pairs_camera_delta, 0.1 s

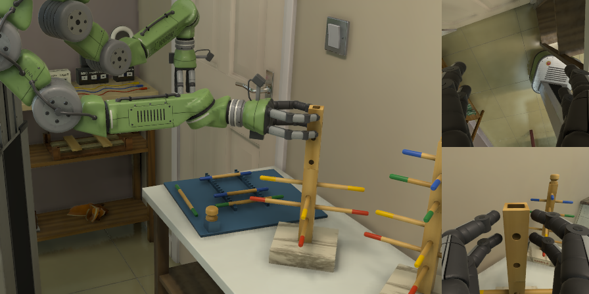R 196 -54 1300, 97 12 -22, -24 32 -92, 41, tips 19 -28 146, 18 29 147, -18 29 147, -18 -28 146. L -115 -164 1933, -3 94 35, 14 35 -93, 126, tips 18 74 147, 18 -74 147, -18 -74 147, -18 74 147. Base. Camera 712, 3 -94 -35

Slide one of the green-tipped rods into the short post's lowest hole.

R: position x=-4 y=+0 z=+1 rotation rx=+0.1 ry=-0.1 rz=+0.1 grip=+1 thumb thumb_x=+0 thumb_y=+0 thumb_z=+0 index index_x=+0 index_y=+0 index_z=+0 middle middle_x=+0 middle_y=+0 middle_z=+0 ring ring_x=+0 ring_y=+0 ring_z=+0 | L: position x=+0 y=+0 z=+0 | base forward=+0 left=+0 turn_left=+0.0
